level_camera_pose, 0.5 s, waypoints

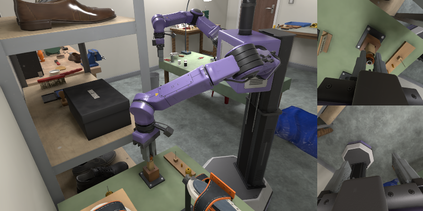R -10 378 1332, 0 100 0, -8 0 100, 94. L -69 539 602, 0 100 0, 59 0 80, 20. Base. Camera 1454, -3 48 88, 100 6 0
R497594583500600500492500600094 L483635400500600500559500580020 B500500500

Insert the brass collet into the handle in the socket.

L483635400500600500559500580031
